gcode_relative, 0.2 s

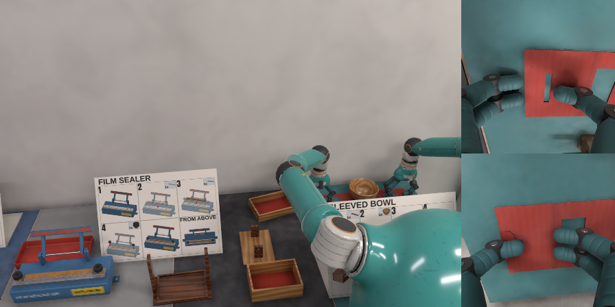R 623 -217 4, -1 7 -100, -2 100 7, 32, tips 0 -24 128, 12 25 131, -12 25 131. L 616 118 1, -1 -6 -100, 2 -100 6, 33, tips 0 26 129, 12 -24 131, -12 -24 130. Base. Camera -650 520 1094, 84 -4 -55, -6 -100 -3

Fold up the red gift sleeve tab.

T1 G91 G1 X0.1 Y-4.5 Z4.1 A-1.0 B0.1 C0.0 S35.3
T1 M100 (thumb) 0.0 -1.4 0.4
T2 G91 G1 X0.0 Y0.0 Z0.0 A0.0 B0.0 C0.0 S33.6
